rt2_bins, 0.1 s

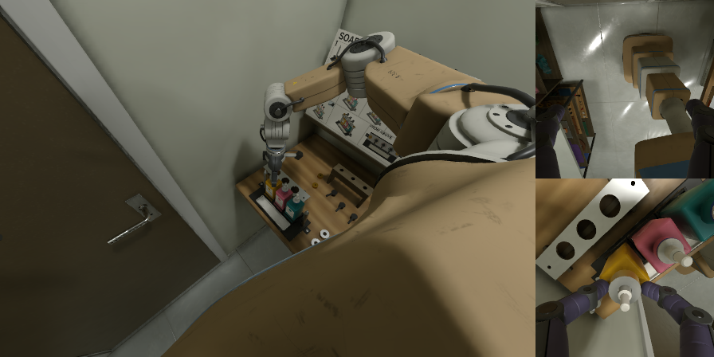R 373 -334 993, 0 0 -100, -73 69 0, 33, tips 0 -25 145, 0 25 146. L 332 230 1363, -18 0 -98, 0 -100 0, 126, tips 0 75 146, 0 -74 147. Base. Head -40 55. Camera 71 -48 1582, 44 -37 -82, -64 -77 0

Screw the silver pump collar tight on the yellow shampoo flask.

0 128 128 128 128 129 136 189 128 128 128 128 128 128 128 128 128 128 128 128 0 128 128 128 128 128 128 128 128 128 128 128
